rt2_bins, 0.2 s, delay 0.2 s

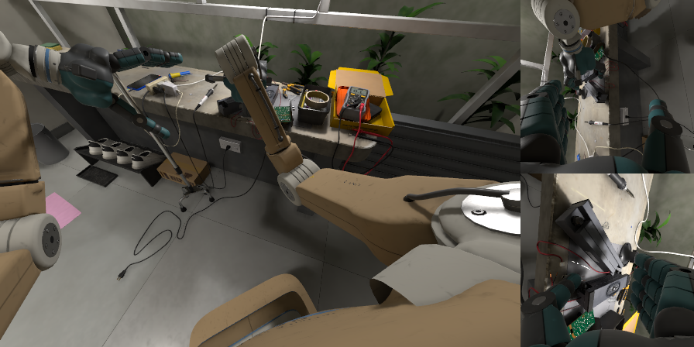R 751 -269 77, 66 -38 -65, 56 -32 76, 99, tips 0 -64 180, 43 61 183, 14 61 183, -14 61 183, -43 61 183. L 674 13 159, 10 -84 -54, -46 44 -77, 156, tips 0 96 181, 43 -93 184, 14 -93 184, -14 -93 184, -43 -93 184. Camera 160 -32 390, 57 -27 -78, -42 -91 0

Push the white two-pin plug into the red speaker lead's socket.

0 128 128 129 127 127 124 94 128 128 128 128 128 128 128 128 128 128 128 128 128 128 128 128 128 128 128 128 128 0 128 128 128 128 128 128 128 128 128 128 128 128 128 128 128
